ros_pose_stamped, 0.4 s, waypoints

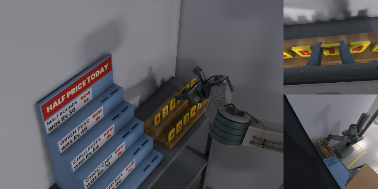R 700 0 103, 79 10 -60, 13 -99 0, 35. Camera 1 970 1121, 52 -55 -65, -72 -69 0
pose: {position: {x: 0.6996, y: -0.0003, z: 0.1032}, orientation: {x: -0.894, y: -0.056, z: -0.444, w: 0.029}}
gripper: {position: 0.0348}

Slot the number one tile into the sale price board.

pose: {position: {x: 0.7008, y: 0.0121, z: 0.1750}, orientation: {x: -0.894, y: -0.056, z: -0.444, w: 0.029}}
gripper: {position: 0.0249}
